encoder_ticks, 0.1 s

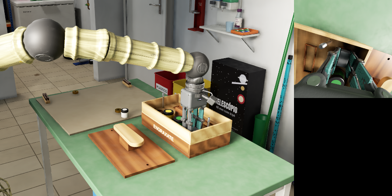R joints 119 45 34 60 -54 -74 -98, 882 -611 84, -1 0 -100, -99 -13 1, 27. Torso joints 526. Camera 291 -1533 633, 38 85 -37, 91 -41 0
3401,2561,2438,2729,1432,1207,931,27,526

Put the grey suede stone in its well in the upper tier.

3404,2560,2437,2729,1433,1203,930,17,526
